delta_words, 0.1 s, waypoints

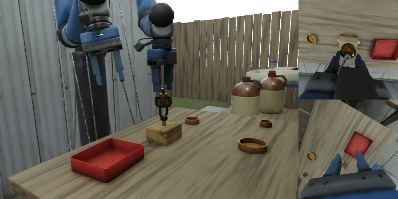R -101 69 613, 19 96 -22, -98 17 -10, 45. L 40 122 780, 0 100 0, -67 0 -75, 48. Base. Camera 303, -1 20 98, 100 4 0

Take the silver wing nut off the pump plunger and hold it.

R left 1 tipaway 1 L left 1 away 1 cw 1 close 40 B500500500
